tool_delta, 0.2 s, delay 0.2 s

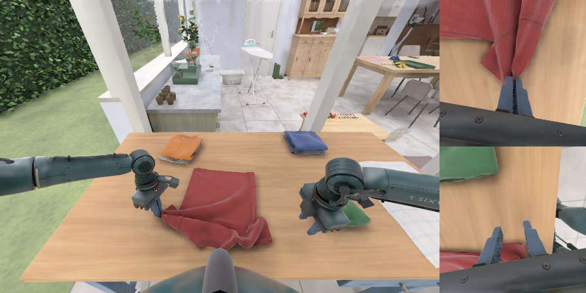R 254 467 223, -1 100 1, 13 1 -99, 34. L -215 534 294, 5 98 -19, -30 -17 -94, 3. Base. Head 0 39. Camera 1384, 0 63 78, 100 0 0

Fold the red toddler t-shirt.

R440503526500493499500 L500500500500500500499 B500500500 E500500
